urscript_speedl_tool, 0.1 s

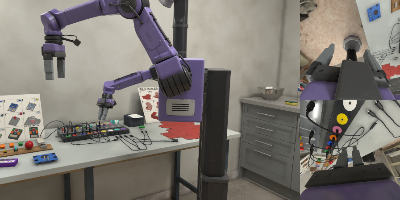R -299 374 1609, -17 86 -49, 95 0 -33, 19. L -371 74 1035, 0 100 0, 8 0 100, 94. Base. Camera 503, 0 16 99, 100 -1 0

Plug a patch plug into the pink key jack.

speedl(in_tool([-0.074, 0.102, 0.046, 0.31, 1.00, 0.90]), a=5) # right
rq_move(204) # right
speedl(in_tool([0.000, 0.000, 0.000, 0.00, 0.00, 0.00]), a=5) # left
rq_move(0) # left
set_base([0.000, 0.000, 0.00])
